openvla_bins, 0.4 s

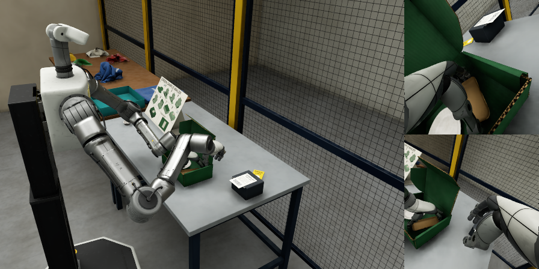R 38 115 1552, -10 69 72, 65 -50 57, 43, tips 14 21 134, 25 80 135, 6 80 135, -12 81 132. L -53 205 1814, 2 88 48, -98 11 -16, 104, tips 8 18 128, 25 -107 135, 6 -107 135, -11 -109 132. Base. Camera 1063, 2 -88 -48

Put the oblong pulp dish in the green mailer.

128 128 128 128 128 128 105 128 128 128 128 128 128 128 128 128 128 128 128 128 128 129 128 128 128 255 128 132 127 128 124 127 128 126 128 128 128 128 128 128 128
